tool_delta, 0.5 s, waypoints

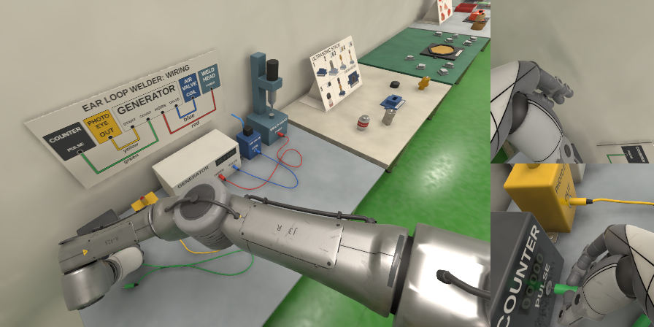R -441 666 274, -66 70 27, 68 41 61, 0, tips 18 40 122, 21 61 123, 7 49 68, -11 46 60. L -515 229 -95, 12 14 98, 90 -44 -5, 104, tips 9 10 133, 25 -112 135, 6 -113 135, -11 -113 131. Base. Camera 704, -5 71 70, 100 7 0

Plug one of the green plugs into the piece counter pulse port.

R504500504500500500500t504521491i502480489m500500500r500500500 L500500500 B500500500
